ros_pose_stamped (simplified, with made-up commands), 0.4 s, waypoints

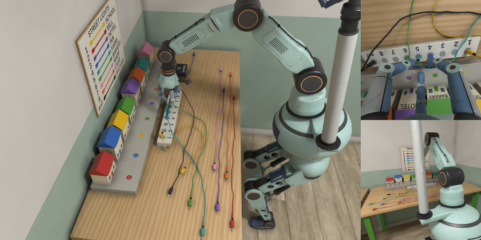R 541 7 881, -1 1 -100, 60 80 0, 29, tips 0 -23 147, 20 11 147, -19 11 146. Base. Camera 329 1078 1790, 11 -71 -69, -99 -13 -2
pose: {position: {x: 0.5406, y: 0.0072, z: 0.8808}, orientation: {x: -0.319, y: -0.948, z: -0.001, w: 0.004}}
gripper: {position: 0.0293}
thumb: {thumb_x: 0.0000, thumb_y: -0.0231, thumb_z: 0.1469}
index: {index_x: 0.0196, index_y: 0.0114, index_z: 0.1466}
middle: {middle_x: -0.0191, middle_y: 0.0112, middle_z: 0.1462}
base: {forward: 0.0000, left: 0.0000, turn_left: 0.000}

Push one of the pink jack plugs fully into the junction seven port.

pose: {position: {x: 0.4969, y: 0.0434, z: 0.8977}, orientation: {x: -0.471, y: -0.876, z: -0.001, w: 0.099}}
gripper: {position: 0.0297}
thumb: {thumb_x: 0.0000, thumb_y: -0.0230, thumb_z: 0.1470}
index: {index_x: 0.0203, index_y: 0.0117, index_z: 0.1464}
middle: {middle_x: -0.0203, middle_y: 0.0120, middle_z: 0.1462}
base: {forward: -0.0007, left: 0.0003, turn_left: 0.000}
